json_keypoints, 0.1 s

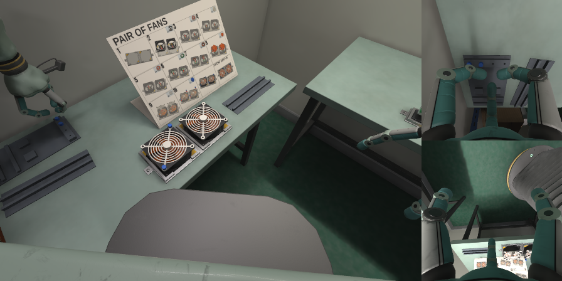R 297 -355 195, 0 0 -100, -24 97 0, 142, tips 0 -82 147, 71 41 147, -71 41 147. L 484 525 95, 0 -1 -100, -16 -99 1, 21, tips 0 18 133, 16 -9 133, -16 -9 133. Base. Camera 96 6 543, 57 5 -82, 8 -100 0
{"right": {"points": [297.0, -355.0, 315.3, 316.4, -433.9, 195.4, 278.1, -276.4, 195.2], "thumb": [0.0, -81.8, 146.7], "index": [70.7, 40.8, 146.7], "middle": [-70.7, 40.8, 146.7]}, "left": {"points": [484.3, 525.9, 215.0, 480.7, 504.7, 95.2, 487.1, 545.2, 94.9], "thumb": [0.0, 18.2, 132.6], "index": [16.1, -9.3, 132.7], "middle": [-16.2, -9.4, 132.5]}, "base": [0.0, 0.0, 0.000]}

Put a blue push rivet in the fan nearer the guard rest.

{"right": {"points": [296.8, -355.1, 315.3, 316.3, -434.0, 195.5, 278.0, -276.5, 195.2]}, "left": {"points": [490.9, 558.0, 179.4, 487.5, 537.8, 59.5, 493.9, 578.1, 59.4], "index": [16.2, -9.5, 132.7], "middle": [-15.4, -8.7, 132.6]}, "base": [0.0, 0.1, 0.000]}
